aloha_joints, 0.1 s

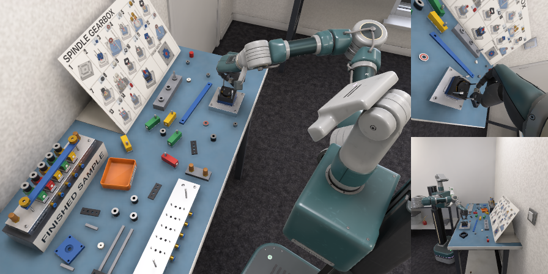R joints 130 69 -124 120 -117 71 -139, 522 -306 116, 5 -36 -93, 99 12 0, 3, tips 15 34 124, 16 59 125, 7 44 68, -10 41 60, -21 40 55. Torso joints 601. Base. Camera 86 461 915, 35 -50 -79, -81 -58 0
[2.260, 1.200, -2.168, 2.087, -2.040, 1.232, -2.434, 0.03, 0.015, 0.034, 0.124, 0.016, 0.059, 0.125, 0.007, 0.044, 0.068, -0.010, 0.041, 0.060, -0.021, 0.040, 0.055, 0.601, 0.000, 0.000, 0.000]

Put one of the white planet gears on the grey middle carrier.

[2.197, 1.203, -2.150, 2.136, -2.159, 1.262, -2.381, 0.00, 0.015, 0.037, 0.123, 0.016, 0.056, 0.124, 0.007, 0.044, 0.068, -0.010, 0.041, 0.060, -0.021, 0.040, 0.055, 0.600, 0.000, 0.000, 0.000]
